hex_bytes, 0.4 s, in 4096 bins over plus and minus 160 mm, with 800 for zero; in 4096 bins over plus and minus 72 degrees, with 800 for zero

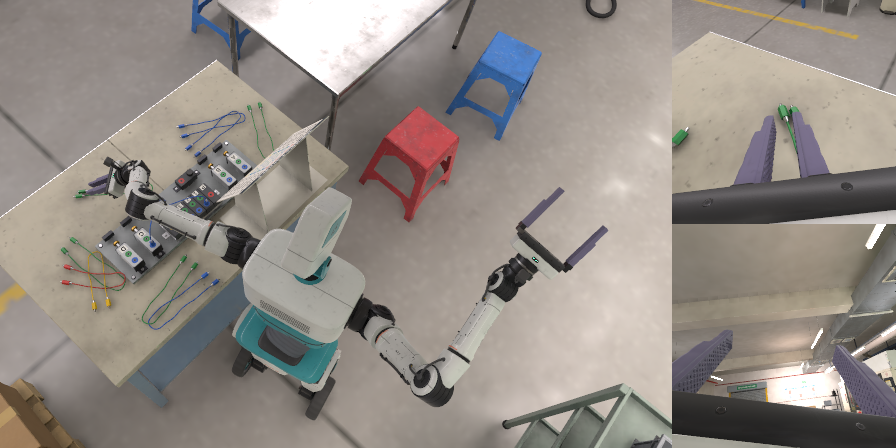R 701 1134 608, 57 -63 53, 78 23 -57, 128. L -711 1922 1029, -79 61 2, 3 0 100, 22. Base. Camera 1995, 9 90 43, 99 -10 0

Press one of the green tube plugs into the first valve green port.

8008008008008008000007428009AE800802806CE8800800800
